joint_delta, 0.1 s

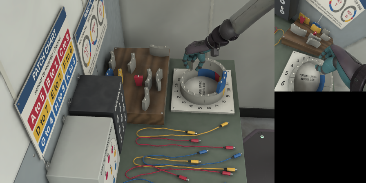R joints -40 28 -41 128 -20 -10 45, 495 6 92, 7 0 -100, 96 -26 7, 14, tips 15 26 125, 16 67 125, 6 43 73, -10 40 65, -22 39 59. Torso joints 704. Base. Camera 522 1101 1064, 13 -69 -71, -99 -12 -7

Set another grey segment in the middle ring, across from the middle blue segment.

R745516705397355485583499t500499500i500500500m500501501r500500501l500500500 B500500500
